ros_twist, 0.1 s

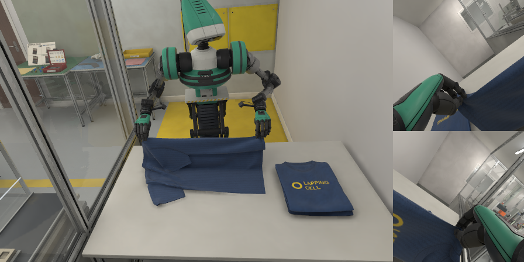R 380 -351 207, 47 -3 -88, 88 -9 47, 0, tips 15 46 121, 16 60 125, 4 56 125, -12 52 121, -28 54 109. L 436 256 204, 47 -4 -88, -88 8 -47, 0, tips 17 -49 121, 29 -53 125, 4 -55 126, -12 -48 122, -27 -50 110. Base. Camera 1578 -23 977, -85 -4 -53, 1 100 -8

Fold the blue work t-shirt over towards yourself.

right_twist: {linear: {x: -0.090, y: 0.019, z: -0.104}, angular: {x: 0.00, y: 0.00, z: 0.00}}
right_gripper: {position: 0.000}
right_thumb: {thumb_x: 0.000, thumb_y: 0.000, thumb_z: 0.000}
right_index: {index_x: 0.000, index_y: 0.000, index_z: 0.000}
right_middle: {middle_x: 0.000, middle_y: 0.000, middle_z: 0.000}
right_ring: {ring_x: 0.000, ring_y: 0.000, ring_z: 0.000}
right_little: {little_x: 0.000, little_y: 0.000, little_z: 0.000}
left_twist: {linear: {x: -0.096, y: 0.018, z: -0.096}, angular: {x: 0.04, y: 0.12, z: 0.00}}
left_gripper: {position: 0.000}
left_thumb: {thumb_x: 0.000, thumb_y: 0.000, thumb_z: 0.000}
left_index: {index_x: 0.000, index_y: 0.000, index_z: 0.000}
left_middle: {middle_x: 0.000, middle_y: 0.000, middle_z: 0.000}
left_ring: {ring_x: 0.000, ring_y: 0.000, ring_z: 0.000}
left_little: {little_x: 0.000, little_y: 0.000, little_z: 0.000}
cmd_vel: {linear: {x: 0.000, y: 0.000}, angular: {z: 0.00}}
